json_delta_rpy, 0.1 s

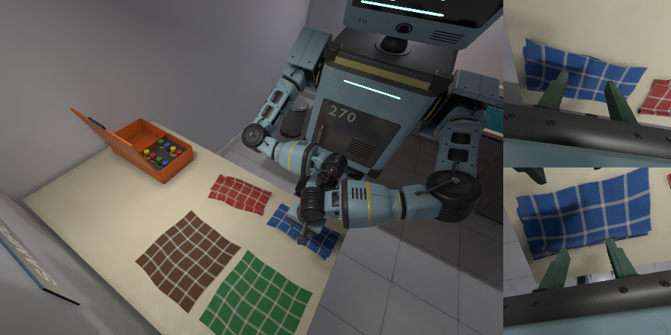R 317 6 94, 21 -1 -98, 1 -100 1, 54. L 421 6 97, -15 0 -99, 0 -100 0, 54. Base. Camera 855 31 831, -58 -33 -74, -54 84 6

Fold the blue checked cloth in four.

{"right": {"position": {"x": 0.9, "y": 0.5, "z": -8.8}, "rotation": {"roll": -0.2, "pitch": -0.5, "yaw": -0.5}}, "left": {"position": {"x": -3.3, "y": 0.0, "z": -8.7}, "rotation": {"roll": 0.1, "pitch": 0.8, "yaw": -0.5}}}
